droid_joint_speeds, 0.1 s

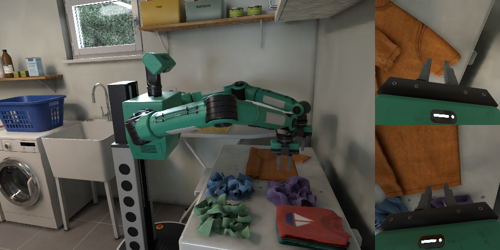R joints 109 23 -119 83 -70 72 -34, 666 -121 54, 0 0 -100, 100 -6 0, 28. L joints 101 15 -114 55 111 -79 -57, 764 131 53, -1 0 -100, 100 -7 -1, 28. Torso joints 554. Base. Camera 531 -1210 551, -24 93 -26, 97 24 -6

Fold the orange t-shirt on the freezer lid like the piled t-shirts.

[-0.25, -0.16, 0.03, -0.59, 0.03, 0.07, -0.37, 0.73, -0.28, -0.36, 0.06, -0.87, -0.03, -0.12, -0.39, 0.74, 0.002, 0.000, 0.000, 0.00]
